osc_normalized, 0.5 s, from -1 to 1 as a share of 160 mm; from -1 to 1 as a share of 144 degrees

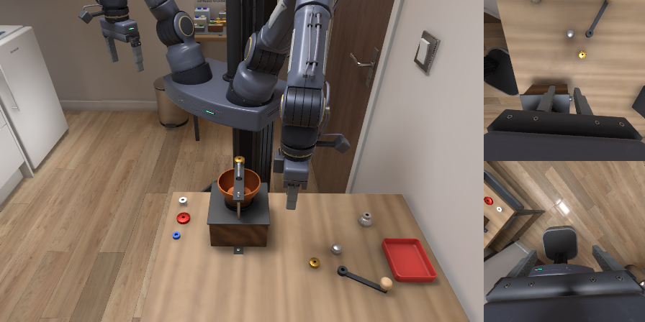R 367 -87 1129, 0 0 -100, 0 -100 0, 110. L 423 529 982, 0 0 -100, 86 52 0, 37. Base. Camera 924 778 1500, -63 -49 -61, -61 79 0

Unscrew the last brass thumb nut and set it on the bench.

[0.000, 0.000, 0.000, 0.000, 0.000, 0.000, -1.00, -0.085, -0.638, 0.267, -0.001, -0.002, -0.391, 0.33, 0.000, 0.000, 0.000]
